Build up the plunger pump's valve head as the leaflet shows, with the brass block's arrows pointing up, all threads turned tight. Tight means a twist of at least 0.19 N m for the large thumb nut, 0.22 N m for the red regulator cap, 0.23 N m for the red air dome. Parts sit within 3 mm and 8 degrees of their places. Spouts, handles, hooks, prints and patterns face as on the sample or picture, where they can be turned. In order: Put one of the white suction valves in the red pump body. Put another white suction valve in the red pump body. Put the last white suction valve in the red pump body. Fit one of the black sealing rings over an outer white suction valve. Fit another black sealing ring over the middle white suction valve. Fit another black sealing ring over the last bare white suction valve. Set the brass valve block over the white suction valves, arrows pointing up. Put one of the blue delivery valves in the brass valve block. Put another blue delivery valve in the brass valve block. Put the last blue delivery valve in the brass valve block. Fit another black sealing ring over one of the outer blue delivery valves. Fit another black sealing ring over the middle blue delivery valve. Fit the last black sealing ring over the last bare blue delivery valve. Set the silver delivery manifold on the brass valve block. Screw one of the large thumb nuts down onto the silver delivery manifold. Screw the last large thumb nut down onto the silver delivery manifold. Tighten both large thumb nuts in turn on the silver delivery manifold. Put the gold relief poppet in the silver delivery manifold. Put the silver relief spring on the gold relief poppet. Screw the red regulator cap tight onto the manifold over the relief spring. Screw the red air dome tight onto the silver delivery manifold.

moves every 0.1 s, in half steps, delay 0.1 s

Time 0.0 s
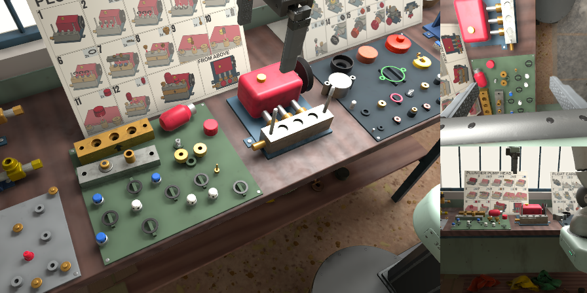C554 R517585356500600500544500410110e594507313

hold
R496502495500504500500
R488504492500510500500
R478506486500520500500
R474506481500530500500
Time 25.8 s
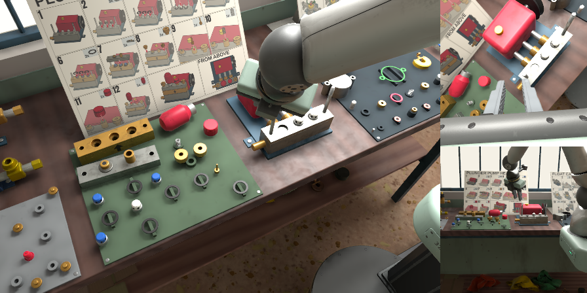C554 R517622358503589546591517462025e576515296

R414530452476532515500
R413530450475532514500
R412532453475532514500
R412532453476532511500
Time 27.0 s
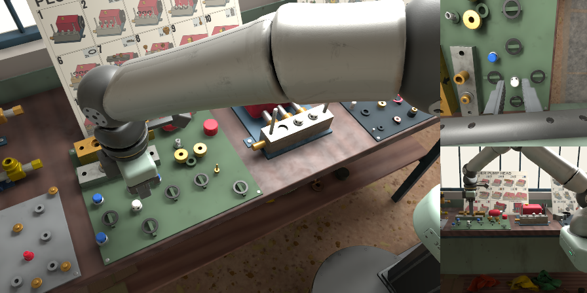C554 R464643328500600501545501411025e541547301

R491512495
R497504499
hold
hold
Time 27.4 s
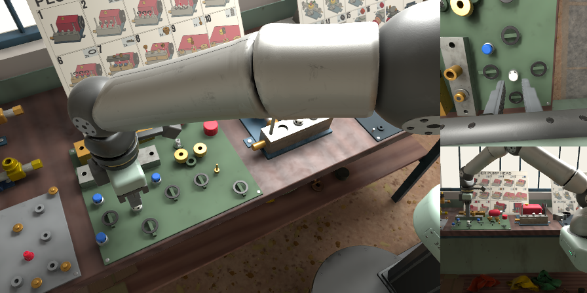C554 R462645327500600500544500410025e540548301

R500514500
R500528500
R500534500499502498500
R500532500
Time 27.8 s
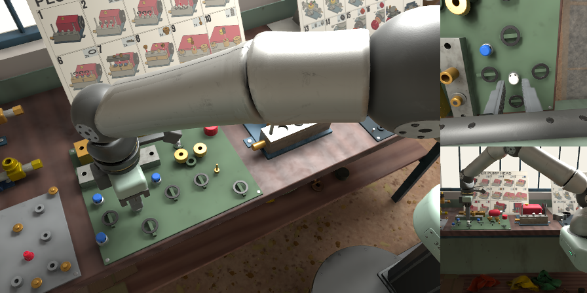C554 R462650327500600500544500410025e538550301

R500526500500500500500
R500518500
R500508500
hold
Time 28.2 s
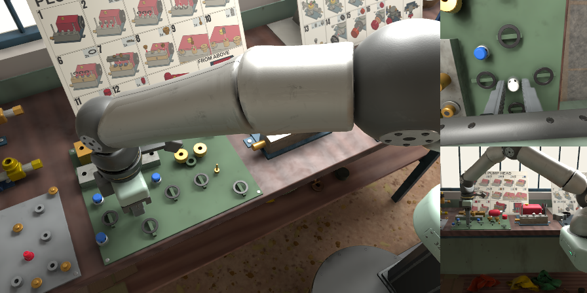C554 R462654327500600500544500410025e537552302

hold
R500500500500500500489
hold
hold
hold
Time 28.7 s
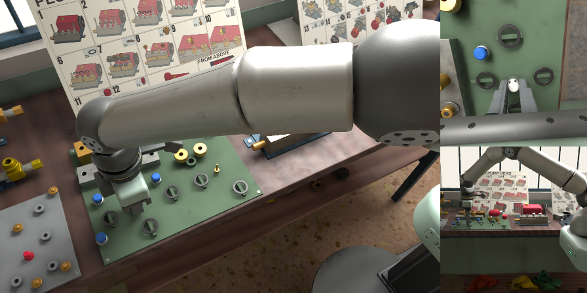C554 R462654327500600500544500410016e537552301

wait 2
R500488500
R503472503
R518458511
R539452522
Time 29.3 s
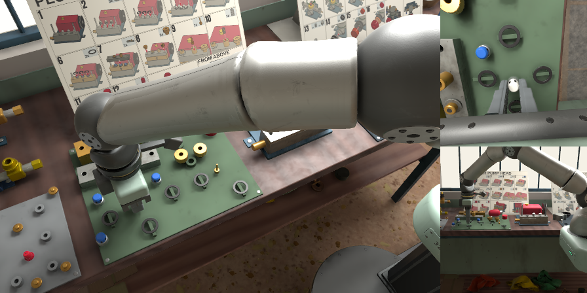C554 R462651327500600500544500410016e538551302

R559452532
R574456541
R580456545e552438507
R580456545
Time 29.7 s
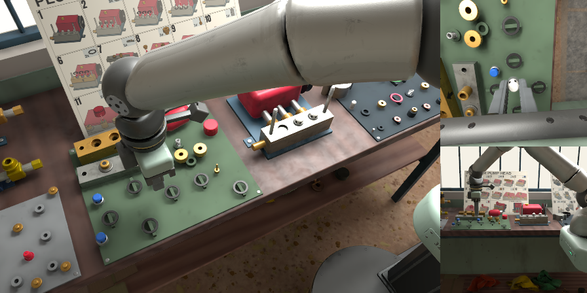C554 R477640335500600500544500410016e550534304

R578458541
R580458545
R579458543
R577458544
